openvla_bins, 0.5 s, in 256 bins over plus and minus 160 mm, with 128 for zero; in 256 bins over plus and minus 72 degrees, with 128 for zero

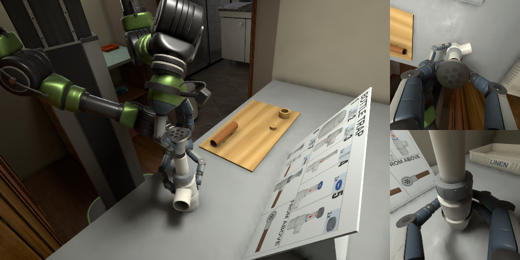R -25 137 595, 23 80 -55, -97 20 -12, 49, tips 0 -32 144, 12 34 147, -12 35 146. L -40 20 499, 11 80 59, -47 56 -68, 30, tips 0 22 145, 12 -25 146, -12 -24 146. Base. Camera 544, -10 -80 -59

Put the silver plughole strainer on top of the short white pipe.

128 128 128 128 128 128 70 128 128 128 128 128 128 128 128 128 128 140 137 132 127 125 30 128 128 128 128 128 128 128 128 128 128 128 128
